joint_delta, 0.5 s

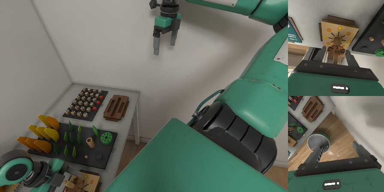R joints 15 111 -1 110 114 -96 18, 410 -527 402, 0 0 -100, 0 -100 0, 110. L joints 85 32 -110 118 101 -60 110, 368 44 79, -38 -24 -89, 53 -85 0, 66. Torso joints 687. Base. Camera 109 -62 654, 47 -52 -71, -74 -67 0

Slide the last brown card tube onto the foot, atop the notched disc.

L521524524481545462455500 B500500500
